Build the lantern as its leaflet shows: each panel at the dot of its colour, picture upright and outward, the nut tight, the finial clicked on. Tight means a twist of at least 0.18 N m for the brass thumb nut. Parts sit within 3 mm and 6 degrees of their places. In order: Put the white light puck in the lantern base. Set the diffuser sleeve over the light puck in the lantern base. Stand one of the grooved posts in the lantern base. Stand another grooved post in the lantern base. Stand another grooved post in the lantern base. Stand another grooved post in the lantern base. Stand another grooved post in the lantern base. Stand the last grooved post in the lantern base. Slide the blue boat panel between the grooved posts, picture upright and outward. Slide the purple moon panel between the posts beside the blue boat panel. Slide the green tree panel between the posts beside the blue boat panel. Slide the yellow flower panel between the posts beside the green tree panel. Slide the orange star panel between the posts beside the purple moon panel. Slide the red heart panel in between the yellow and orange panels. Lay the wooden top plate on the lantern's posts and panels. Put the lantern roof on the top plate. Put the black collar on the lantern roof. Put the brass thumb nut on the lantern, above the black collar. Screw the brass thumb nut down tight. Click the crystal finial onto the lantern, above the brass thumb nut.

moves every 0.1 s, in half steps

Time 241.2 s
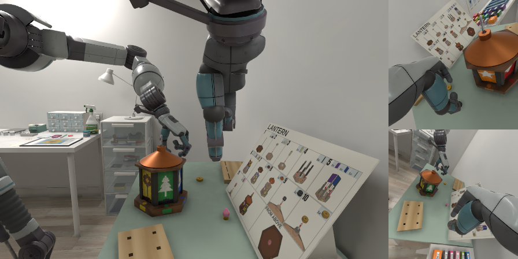C511 R509523333499600501520500598004t522541653i524575655m509554593e406452269 L482567453500600500410500543018t524469633i525415635m508446593e416458558

L505542528501500501500e491522508
L505540526e493522507
L504540524e493518507
L501540524e491522506
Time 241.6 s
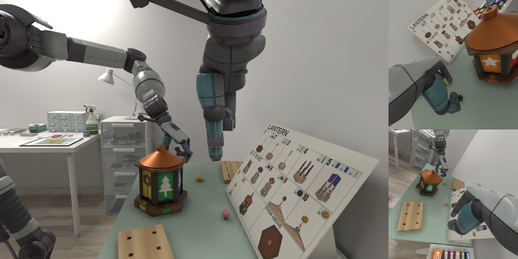C511 R509523333499600501520500598004t522541653i524575655m509554593e406453269 L483576459499600501410499543019t524469633i525414635m508445593e415462559

L505536523e491520506
L504532516
L500530506499502501500
L501522501
